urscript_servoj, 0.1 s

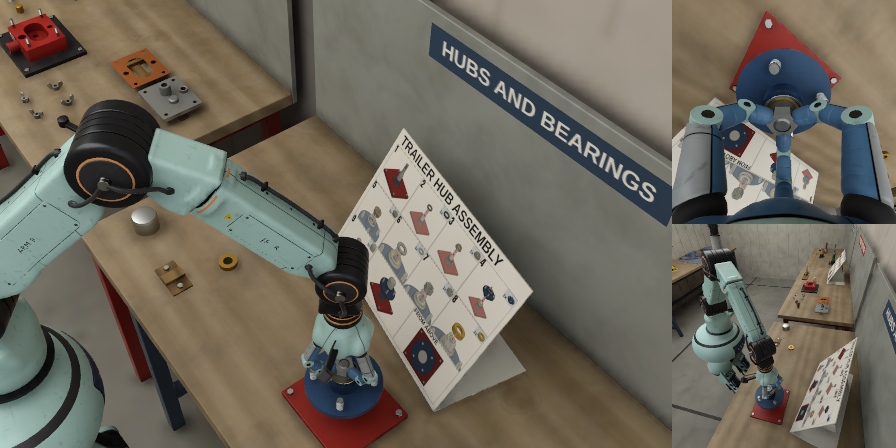R joints 38 34 95 4 46 -137, 415 -332 126, 0 -1 -100, -10 99 -1, 22, tips 0 -21 131, 16 9 132, -16 8 132. Torso joints 309. Base. Camera 0 -876 1242, 40 54 -75, 80 -60 -1
servoj([0.6674, 0.5989, 1.6585, 0.0752, 0.8083, -2.3906])
rq_move(215)
set_thumb([0.000, -0.021, 0.131])
set_index([0.016, 0.009, 0.132])
set_middle([-0.016, 0.008, 0.132])
set_torso([0.309])
set_base([0.000, 0.000, 0.0000])

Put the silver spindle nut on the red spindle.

servoj([0.6665, 0.6036, 1.6526, 0.0722, 0.8109, -1.9079])
rq_move(241)
set_thumb([0.000, -0.005, 0.120])
set_index([-0.006, -0.004, 0.113])
set_middle([0.007, -0.005, 0.112])
